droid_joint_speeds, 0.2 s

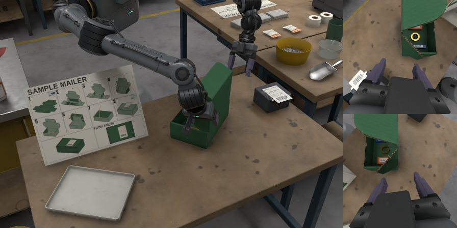R joints 102 33 -124 59 -52 52 24, 628 -249 194, -5 54 -84, 97 23 9, 75. L joints 89 36 -92 79 -61 21 42, 597 116 193, 5 -54 -84, -99 6 -10, 75. Torso joints 422. Base. Camera 1081 -1152 1002, -43 66 -61, 85 53 -2

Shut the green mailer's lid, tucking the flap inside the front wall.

[0.01, -0.02, 0.04, 0.11, 0.04, -0.06, -0.07, 0.20, 0.01, -0.11, 0.00, -0.01, 0.02, -0.05, -0.05, 0.20, 0.000, 0.000, 0.000, 0.00]
